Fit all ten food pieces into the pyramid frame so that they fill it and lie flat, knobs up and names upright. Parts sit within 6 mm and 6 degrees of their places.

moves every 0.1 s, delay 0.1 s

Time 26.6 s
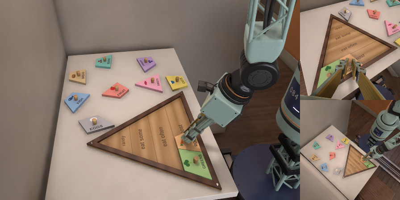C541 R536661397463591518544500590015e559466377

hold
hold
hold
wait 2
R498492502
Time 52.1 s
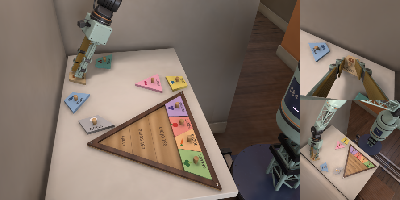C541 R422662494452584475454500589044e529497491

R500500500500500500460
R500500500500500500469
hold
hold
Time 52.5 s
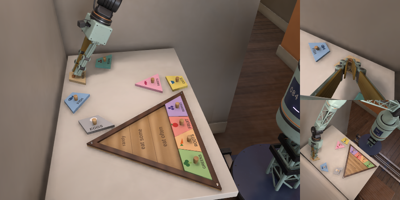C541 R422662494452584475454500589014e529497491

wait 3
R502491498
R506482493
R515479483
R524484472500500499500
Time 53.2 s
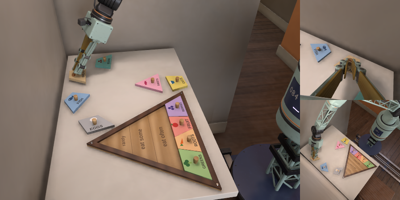C541 R423659493452584475454500589014e531493490

R529489465
R533492461
R534495459499500498500
R535496459
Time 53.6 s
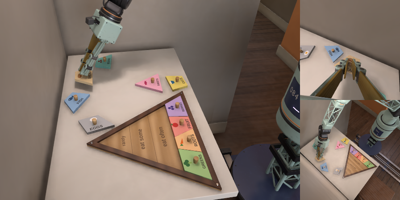C541 R435653479451584477455499589014e535481482

R535497459
R535498459
R535499458
R535499458
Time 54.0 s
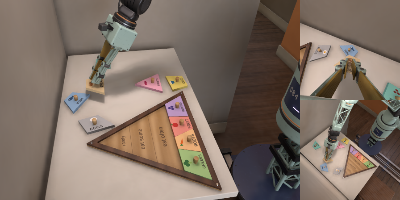C541 R450651462451584477456499590014e539472471

R534500458499499499500
R534499459
R534500459499500499500
R535501459
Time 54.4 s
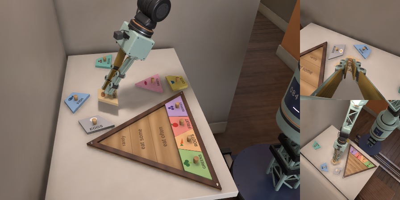C541 R466650444451584477456499590014e541466459

R534500459
R534500459
R534501459
R534501459
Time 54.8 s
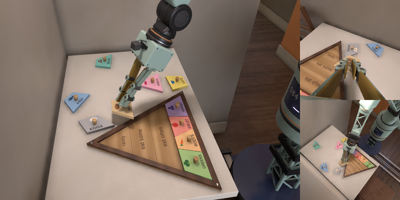C541 R481650427451584477457499590014e543463445

R534501460
R534501460499500499500
R534502460
R534502459
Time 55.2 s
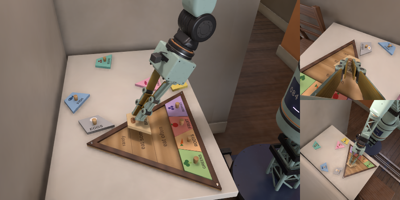C541 R496650409451584477457499590014e545461429

R534502459
R532503461
R529505466
R525506471
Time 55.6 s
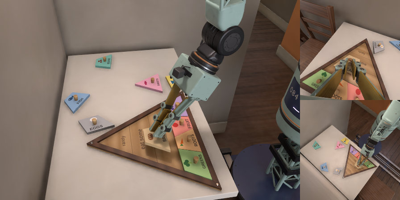C541 R511651392451584477458500591014e548462410

R516508480
R509510490500500499500
R503507497
hold
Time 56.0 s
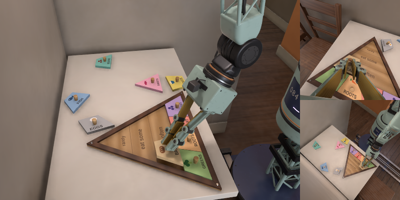C541 R519655383451584478458500591014e549466397

R500499500
hold
R500501500
R501504500
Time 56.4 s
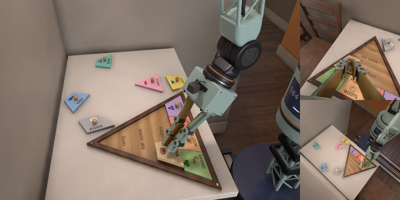C541 R520655383452585477458500591014e549466397

R501507501
R501509501
R500510500
R501508499
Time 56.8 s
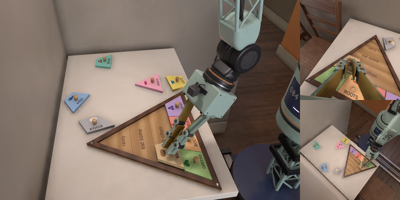C541 R520658383452585477458500591014e546469397

R501506498
R501504499
R500502500500500500530
R500500500
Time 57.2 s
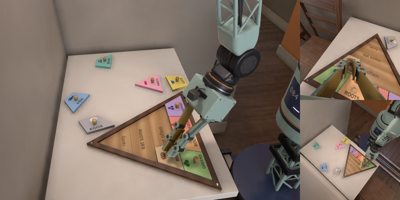C541 R520661382452585478458500591014e544472395

hold
hold
hold
hold
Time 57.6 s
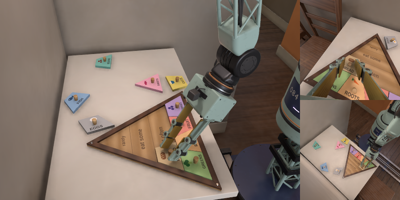C541 R520661382452585477458500591044e544473395

hold
hold
R500490501
R498480504
R493475516
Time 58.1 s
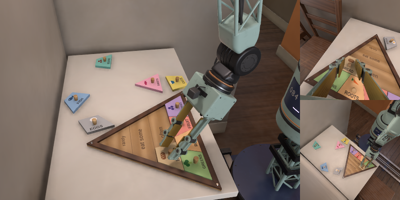C541 R520656383451584477458500591044e547468397

R486478528500499499500
R482482539
R482487546500499499500
R484492550500499498500
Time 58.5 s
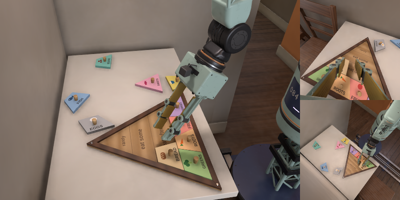C541 R514649396452585477457500590044e550460411

R487493551501499499500
R491494551501499499500
R496497551
R500498553501500499500
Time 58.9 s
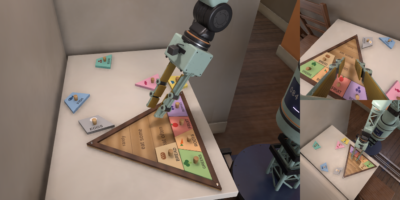C541 R509646418455586476455501589044e550456436

R504499552501499499500
R508499552
R511500551501500499500
R514500549502500499500
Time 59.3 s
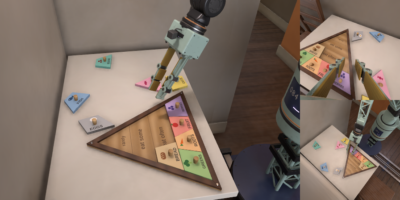C541 R511646442456586476453501588044e552455459

R518501549502499499500
R521502548502499498500
R523503547
R526504545
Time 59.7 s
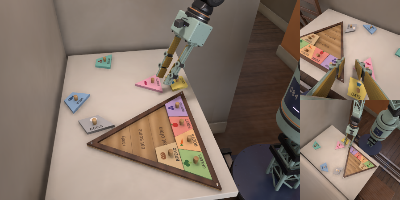C541 R519646463458587476452500588044e557454480

R527506543501500498500
R525508537
R520511529
R512513517502500499500
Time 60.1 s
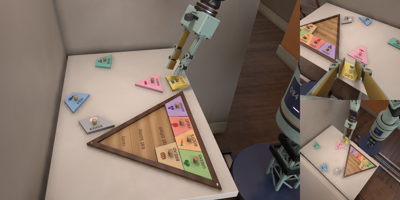C541 R530649481458588476451501587044e564456500

R506513508
R502508502
hold
hold
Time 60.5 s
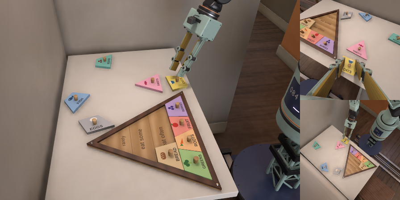C541 R533654484459588477451500587044e563461507

hold
hold
R500508500
R500515500
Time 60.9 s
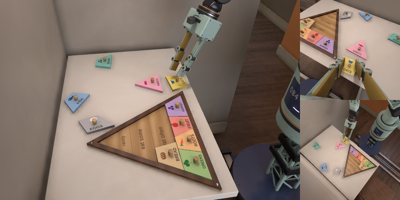C541 R533654484459588477451500587044e563461506

R499518500
R500516499
R500512500500500500500
R500508500
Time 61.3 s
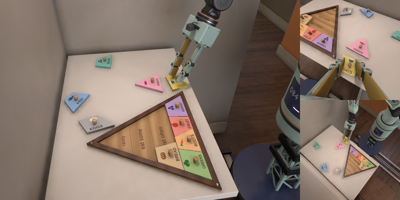C541 R532661484459588477451500587044e557468509

R500503500
R500501500
hold
R500500500500500500460
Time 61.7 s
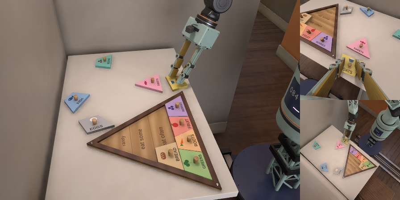C541 R532662484459588477451500587044e556470510

R500500500500500500460
R500500500500500500460
hold
R500500500500500500464
hold
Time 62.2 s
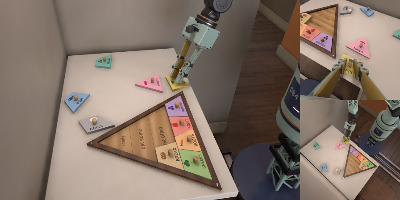C541 R532663484459588477451500587022e556470510

hold
hold
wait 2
R500492500
R500484500
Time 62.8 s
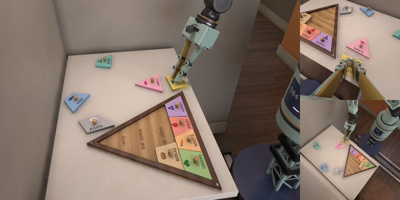C541 R532662484459588477451500587014e556470510

R501480500
R499481499
R496483493
R493487485
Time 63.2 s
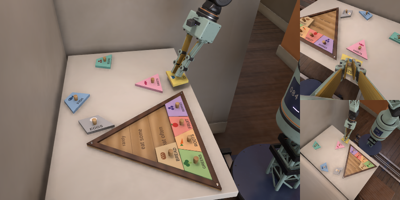C541 R532655484459588477451500587014e562462506

R487492473500501500500
R483495462500502500500
R481497455
R481497451500501501500
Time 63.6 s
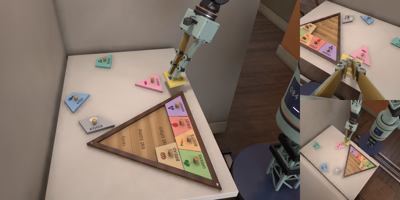C541 R527651473460589478453500588014e559458493

R482498449499502501500
R484499449499502501500
R486500449499501501500
R488500448499501501500
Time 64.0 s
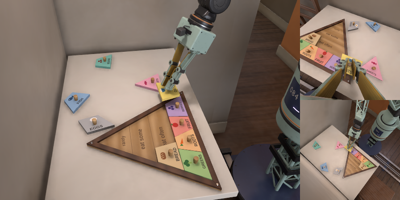C541 R520650451459589480455500589014e552457469

R490501448499502501500
R491501448499502501500
R492502447499501501500
R495503448499501501500
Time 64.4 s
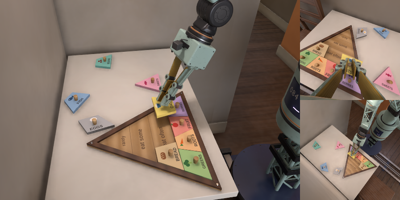C541 R515650428458589481458500591014e548457444

R497504454499501501500
R498506463499501500500
R499509476
R500510488499500500500
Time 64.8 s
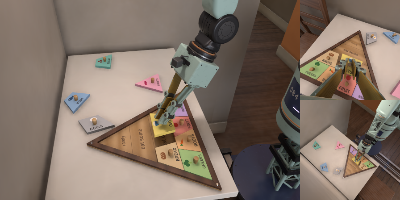C541 R514652408457589482460500592014e548459423

R500507496
hold
hold
hold
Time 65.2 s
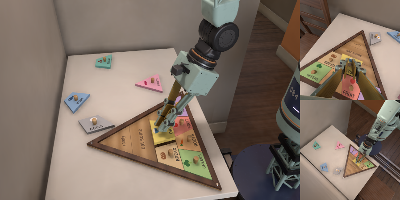C541 R514655404457588481460500592014e545463419

R500504500
R501507500
R500510500
R501510500
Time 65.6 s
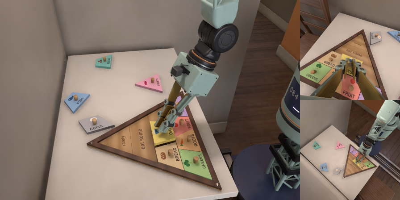C541 R514657404457588481460500592014e544464419

R501508500
R502505499
R502504499
R500503499500500500529
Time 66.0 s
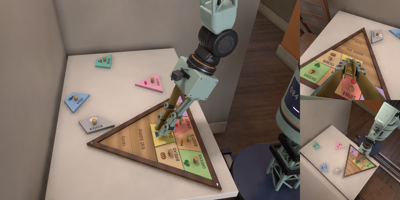C541 R514660404457588481460500592014e541468418

R500501500
hold
hold
hold
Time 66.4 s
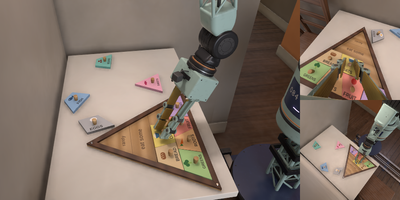C541 R514661404457588481460500592042e541469418

hold
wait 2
R499490502
R497480505500501500500
R492476517500504500500
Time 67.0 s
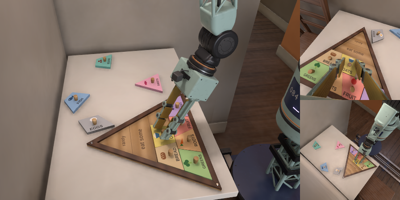C541 R514660404457588481460500592044e542467419

R484478530500507501500
R478483540499509501500
R476488545500510501500
R473492547500511502500
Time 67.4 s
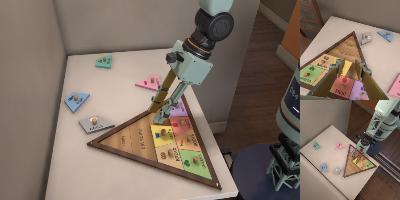C541 R508650416455588484469501595044e548458429

R474493547500511502500
R474495548501511502500
R475497547501512502500
R474497547501512502500
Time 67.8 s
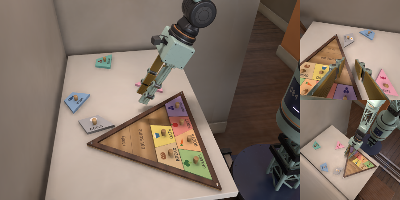C541 R496647437451587491484502599044e549456444

R474498547502512502500
R474499548502512502500
R474499547502512502500
R473499548502512503500
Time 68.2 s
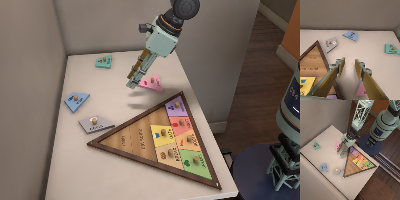C541 R485646457449586499501502600044e549457456

R474499547502511503500
R475499547502511502500
R474500547502512502500
R474501547502512502500
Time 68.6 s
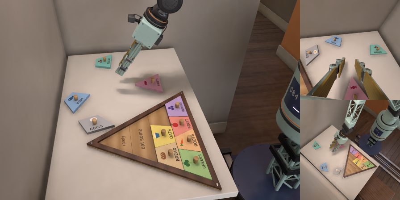C541 R473646479448585508517502599044e548460466

R474502547502512502500
R474502548502512503500
R474503547503512503500
R474505547503512502500
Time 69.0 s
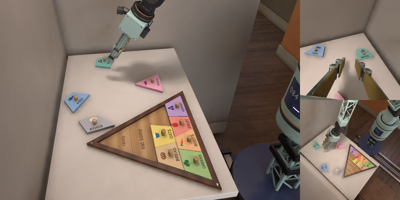C541 R461646500448584517533502594044e546465475

R475505545503511502500
R478508540502510502500
R482510532502508502500
R489513519502505502500
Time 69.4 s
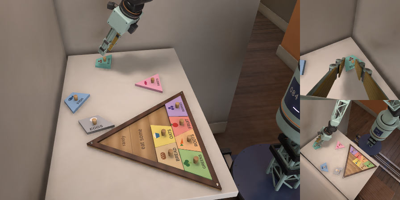C541 R451649519450583526548501588044e542472482

R494513509502503502500
R498509503
hold
hold
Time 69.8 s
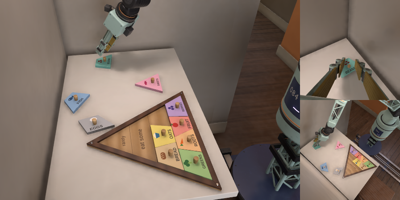C541 R447654525451582529552501585044e538478484

hold
R500508499
R500515499
R499518500
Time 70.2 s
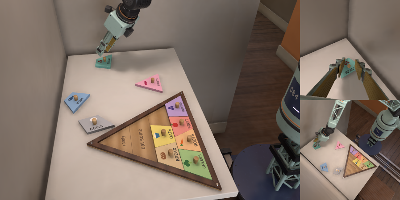C541 R448654525450582530552501585044e537479484

R500516500
R500512500
R500508500
R501504500
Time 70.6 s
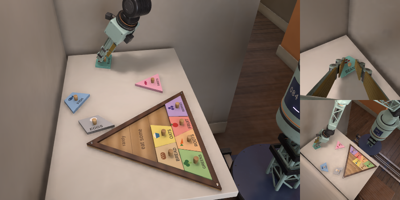C541 R447662525450582530552500585044e534485485

hold
hold
R500500500500500500460
R500500500500500500460
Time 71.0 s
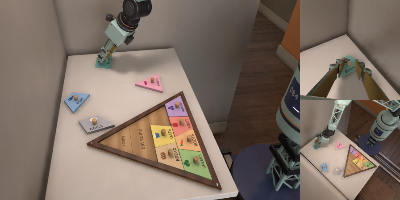C541 R447663525450581530552501585044e534485485

R500500500500500500460
R500500500500500500465
hold
hold
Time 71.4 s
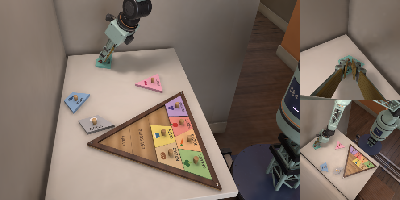C541 R447663525450581530552501585015e534485485

hold
hold
R501490497
R504481492
R513478481
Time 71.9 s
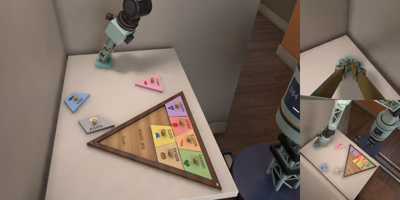C541 R448658523450581530552501585014e536481484

R520483469500499499500
R526488459
R529492456500499499500
R530495454500499499500
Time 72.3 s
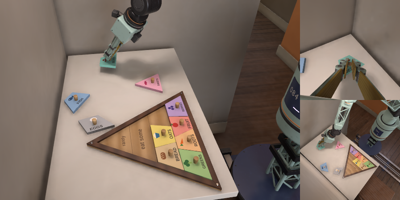C541 R457653510449581529551501586014e539474477

R530496454500499499500
R529498454500498499500
R530498454
R530499454499499499500
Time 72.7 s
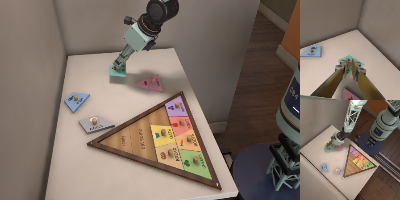C541 R471651490448581529549500587014e540468463

R529499454499499499500
R529500454499498498500
R530500453
R530501453499499499500
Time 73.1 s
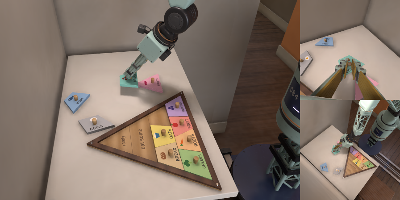C541 R484650470448581527547500588014e542465448

R530501453500499499500
R529502454500498499500
R529503453
R530503453499498499500
